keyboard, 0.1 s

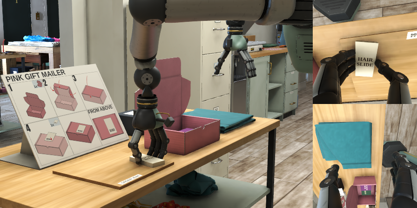R 304 215 1910, 0 100 1, 83 0 -56, 126, tips 0 -75 145, 23 74 147, 0 74 147, -23 74 147. L -29 403 1387, -1 100 1, -71 0 -70, 46, tips 0 33 145, 23 -31 146, 0 -31 147, -23 -31 147. Camera 433, 0 18 98, 100 0 0

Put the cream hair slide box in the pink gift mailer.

L> x17 thumb 0 -3 -1 index 0 3 -1 middle 0 3 -1 ring 0 3 -1
